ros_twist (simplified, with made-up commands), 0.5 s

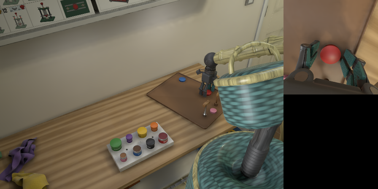R 781 -367 21, 1 0 -100, 35 -94 0, 70. Camera -194 346 949, 75 -21 -63, -32 -94 -7

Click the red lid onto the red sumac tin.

twist: {linear: {x: 0.001, y: 0.001, z: 0.000}, angular: {x: 0.00, y: 0.00, z: 0.00}}
gripper: {position: 0.042}
